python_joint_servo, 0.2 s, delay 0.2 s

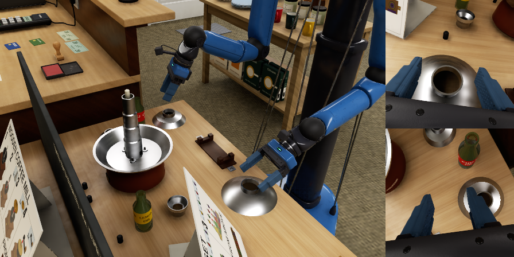R joints 0 -4 120 -10 -91 -159, 486 -254 164, 42 -18 -89, -39 -92 0, 53. L joints -2 -25 105 19 -21 158, 457 177 71, 86 -14 -50, -17 -99 0, 84. Torso joints 716. Base. Camera 1050 693 769, -48 -67 -57, -81 58 1
right.servo_j([-0.004, -0.072, 2.100, -0.181, -1.585, -2.782])
right.gripper.move(0.053)
left.servo_j([-0.034, -0.438, 1.828, 0.331, -0.358, 2.763])
left.gripper.move(0.084)
torso.move(0.716)
base.move(0.000, 0.000, 0.000)

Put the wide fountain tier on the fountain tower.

left.servo_j([-0.040, -0.391, 1.725, 0.368, -0.306, 2.725])
